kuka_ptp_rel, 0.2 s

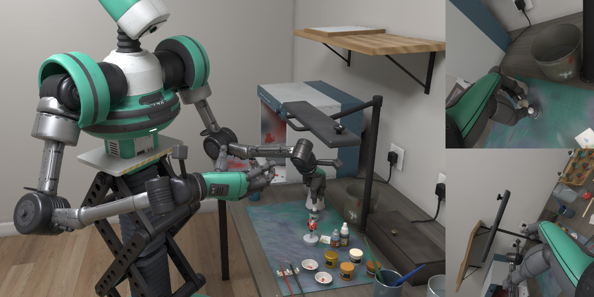R joints 10 32 -8 112 -75 50 -133, 452 -73 366, -19 97 15, 94 23 -26, 96, tips 15 -12 123, 21 106 124, 4 106 125, -13 107 122, -28 104 102. L joints 18 9 -8 90 -27 -107 92, 461 325 79, 2 -2 -100, 7 -100 2, 14, tips 15 -32 124, 24 -60 126, 5 -61 125, -10 -43 56, -22 -42 51. Torso joints 327. Camera 890 -748 708, -56 74 -37, 81 59 -4

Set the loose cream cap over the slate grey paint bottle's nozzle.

L: PTP_REL {A1 0.10, A2 -0.10, A3 -0.10, A4 -0.09, A5 -0.06, A6 -0.05, A7 0.07}
L: GRIP(0.5)
